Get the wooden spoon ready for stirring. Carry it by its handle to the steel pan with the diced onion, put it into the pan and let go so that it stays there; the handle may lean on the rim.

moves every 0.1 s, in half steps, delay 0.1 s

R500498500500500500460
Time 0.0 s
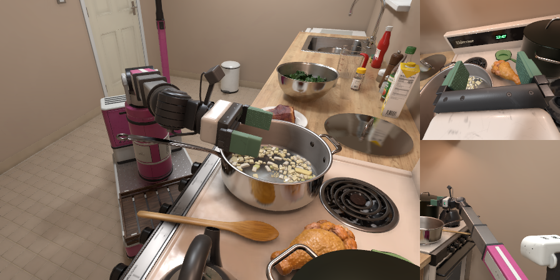C534 R526565350593507463463496407094e472568391

R483496503
R457492504497502504500
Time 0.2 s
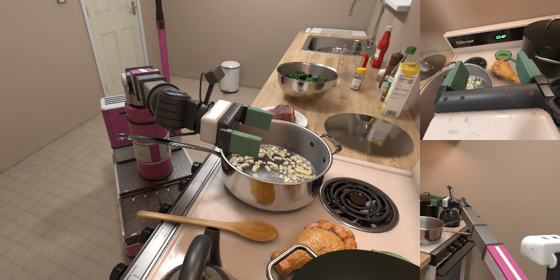C534 R525565350593507463463496407067e471568391

R426494504498500510500
R406500501498494520500
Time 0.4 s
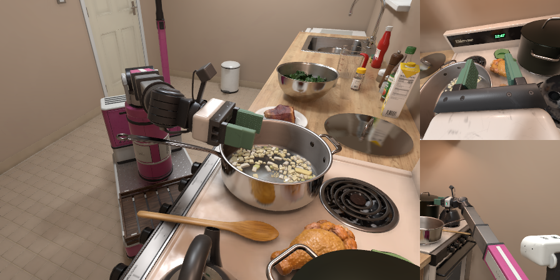C534 R518564351592509462463494407054e465566392

R399514495501490529500
R396524489502488533500
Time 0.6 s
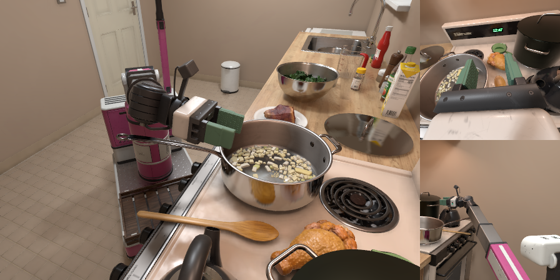C534 R507565351592518465467490406054e456564391

R397534485506488534500
R399542483510488534500
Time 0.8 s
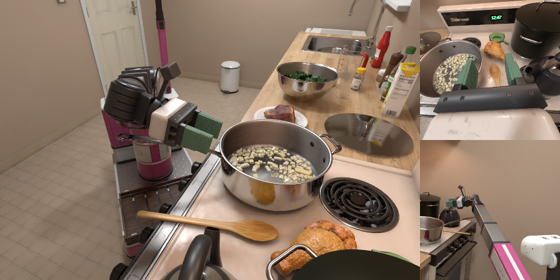C534 R497569349591529470472488405054e447562387

R402552482512488533500
R404560480515490531500
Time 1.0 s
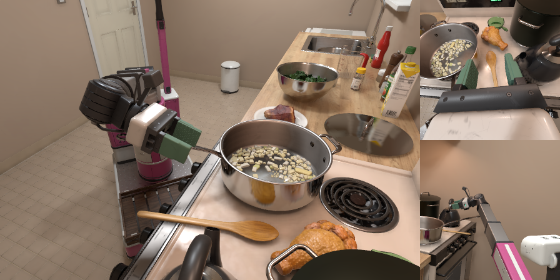C534 R487574348588541475478489403054e439561383

R408566481517492530500
R414572482517492528500
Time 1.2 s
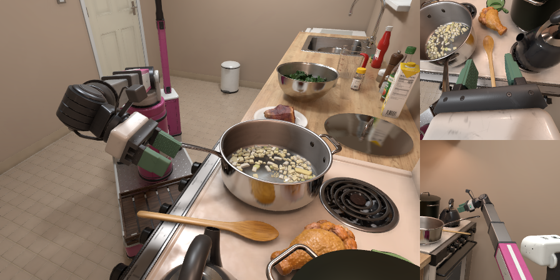C534 R477581346584551480481493402054e432563379

R419580487518492526500
R427586497518494522500
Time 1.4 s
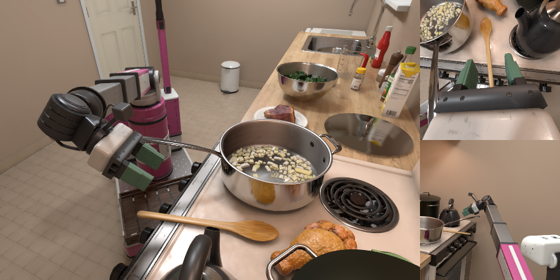C534 R468589344579559486485497401054e427567375

R443588510513498517500
R465586522508500512500
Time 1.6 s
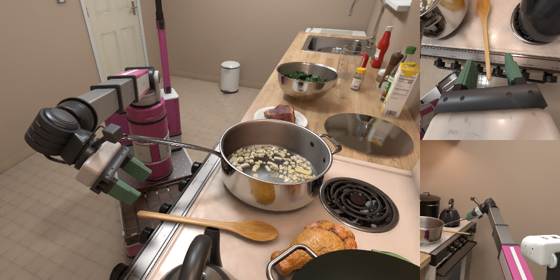C534 R462598345576565490486502401054e422572374

R489572528501504504500
R505552525494508497500
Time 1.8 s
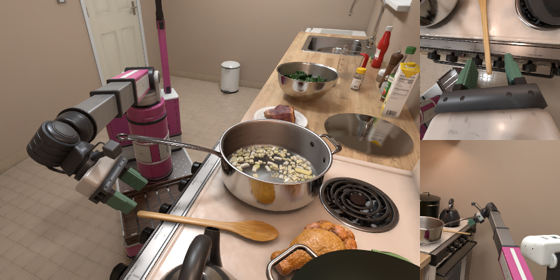C534 R460606348574566490485502401054e421579377

R511530518
R507510507496504497500
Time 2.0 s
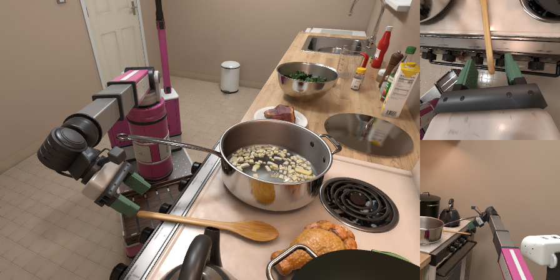C534 R461610350575565487483500402054e422583381

hold
R502498500500500500500
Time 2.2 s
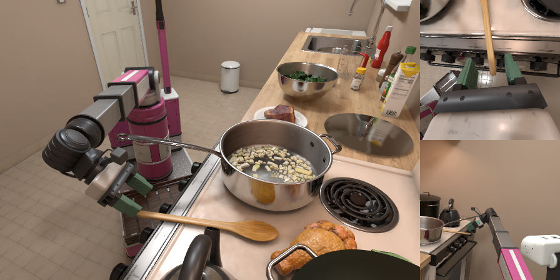C534 R461610350575564486482500402054e422584381

hold
R508510500
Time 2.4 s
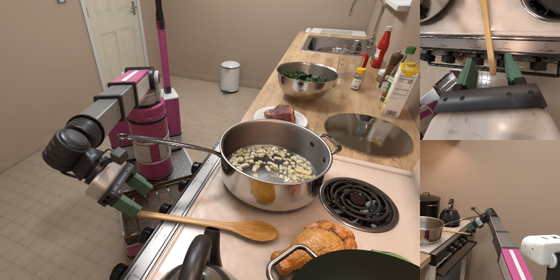C534 R462610350575564486482500402054e422584381

R517528495
R523542494
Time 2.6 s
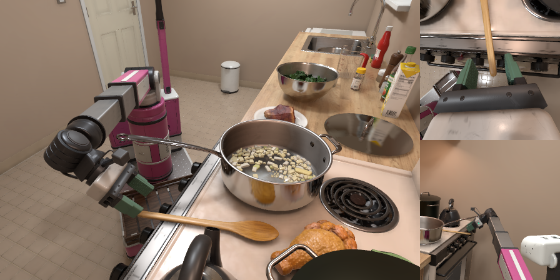C534 R463613350575564486482500402054e424586381

R525544495
R521536496
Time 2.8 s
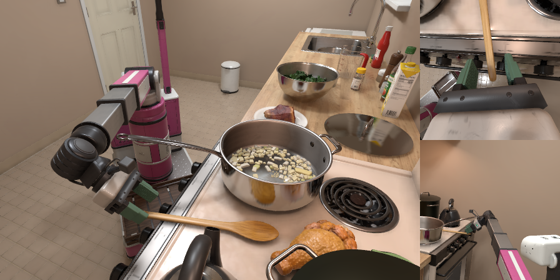C534 R466618349575564486482500402054e426590380

R517526497
R509516498
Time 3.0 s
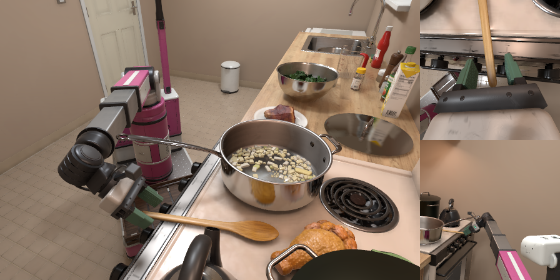C534 R467621349575564486482500402054e427593380

hold
hold
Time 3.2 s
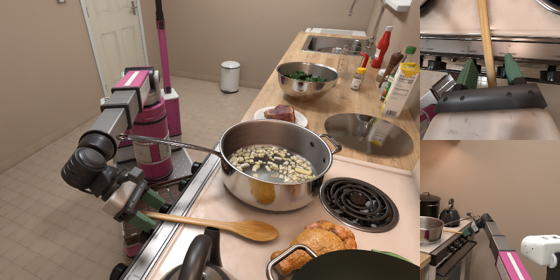C534 R468622349575564486482500402054e428594380

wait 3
R502496500
hold
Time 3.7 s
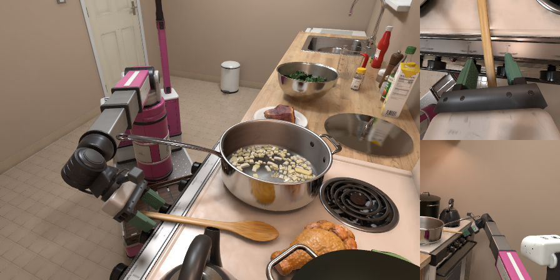C534 R468622349575564486482500402054e428594380

hold
R500498500500500500460
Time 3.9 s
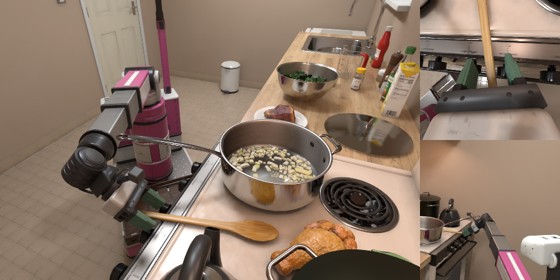C534 R468621349575564486482500402054e428593380

R500498500500500500460
R500498500500500500460
R500498500500500500460
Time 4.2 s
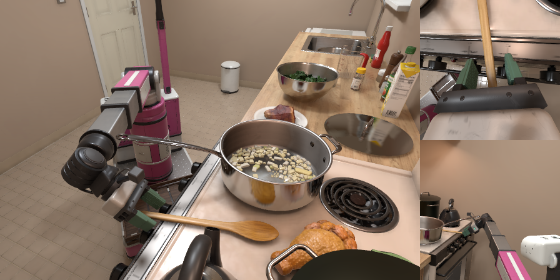C534 R468621349575564486482500402027e428593380

R500498500500500500485
hold
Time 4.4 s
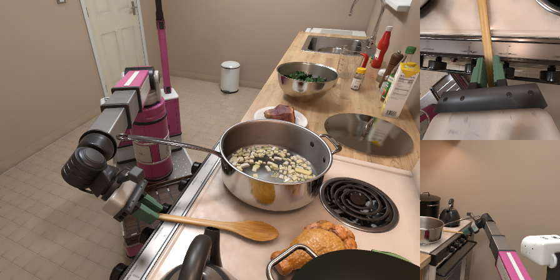C534 R468621349575564486482500402015e428593380

hold
R499488496
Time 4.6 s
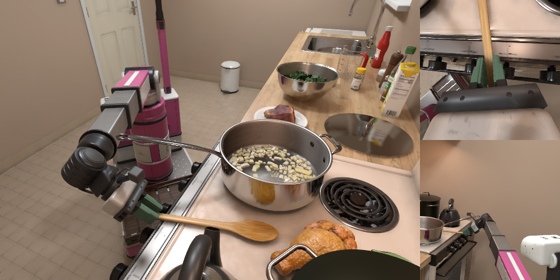C534 R468621349575564486482500402015e428593380

R496470489
R493446482
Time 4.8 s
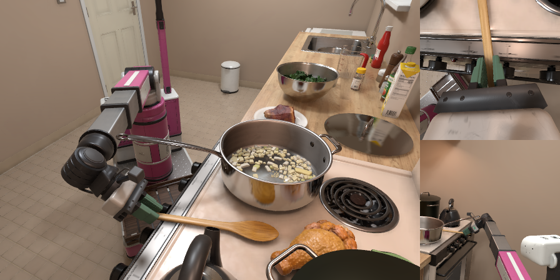C534 R468620348575565486482500402014e428591379

R492428476
R494418479500500500500
